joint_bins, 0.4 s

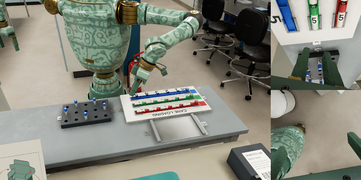R joints 14 124 -26 130 -91 64 -171, 319 -430 966, 0 0 -100, 0 -100 0, 110. L joints 102 95 -101 119 118 -69 -34, 413 394 939, 29 -34 -89, 93 33 18, 24. Torso joints 291. Base. Camera 1077 692 1457, -75 -32 -57, -39 92 0

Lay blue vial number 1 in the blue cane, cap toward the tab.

129 128 128 128 128 128 128 255 134 84 128 145 88 97 174 56 128 128 128 128
